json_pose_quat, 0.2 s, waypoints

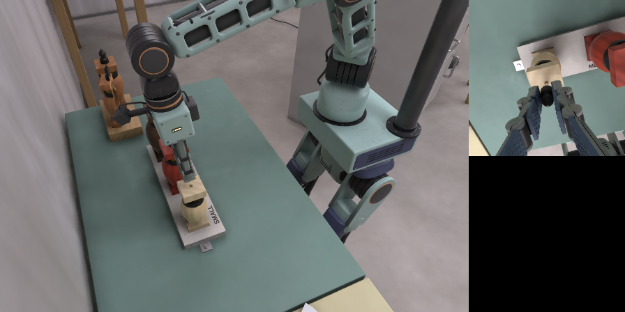R 519 124 1111, -11 0 -99, 0 -100 0, 17. Base. Camera 633 652 1673, -28 -65 -70, -92 40 0
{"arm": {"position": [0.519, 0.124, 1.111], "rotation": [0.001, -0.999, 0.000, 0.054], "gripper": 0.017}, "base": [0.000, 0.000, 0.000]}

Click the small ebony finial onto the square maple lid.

{"arm": {"position": [0.518, 0.125, 1.104], "rotation": [0.001, -0.999, -0.001, 0.053], "gripper": 0.008}}
